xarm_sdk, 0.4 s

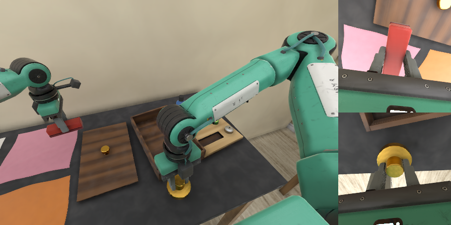R 318 -128 89, -14 -1 -99, 13 -99 -1, 33. L 642 194 127, 1 -1 -100, -100 -9 -1, 35. Base. Head -20 40. Camera 135 -30 527, 71 -26 -65, -35 -94 0
right.set_servo_cartesian([318.2, -127.7, 89.0, -179.6, 8.2, 7.7])
right.set_gripper_position(254)
left.set_servo_cartesian([642.4, 193.9, 126.9, -179.7, -0.4, -84.7])
left.set_gripper_position(273)
base.move(0.0, 0.0, 0.0)
head.move(-20.2, 40.2)

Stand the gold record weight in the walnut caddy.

right.set_servo_cartesian([363.2, -159.2, 128.2, -179.5, 8.2, 7.6])
right.set_gripper_position(194)
left.set_servo_cartesian([642.4, 194.2, 126.9, -179.7, -0.4, -84.7])
left.set_gripper_position(238)
head.move(-20.2, 40.3)
